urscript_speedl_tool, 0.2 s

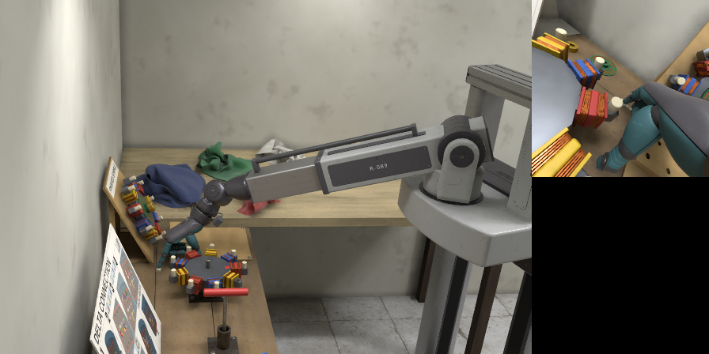R -179 973 1587, 3 99 -14, -97 0 -22, 65, tips 15 -10 122, 16 104 119, 6 37 87, -9 32 79, -18 32 71. Base. Camera 986, 3 40 92, 100 -7 0

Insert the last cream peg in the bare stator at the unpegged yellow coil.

speedl(in_tool([0.011, 0.005, -0.001, -0.03, 0.10, 0.05]), a=5)
rq_move(78)
set_thumb([0.000, 0.000, 0.000])
set_index([0.000, 0.000, 0.000])
set_middle([0.000, 0.000, 0.000])
set_ring([0.000, 0.000, 0.000])
set_little([0.000, 0.000, 0.000])
set_base([0.000, 0.000, 0.00])
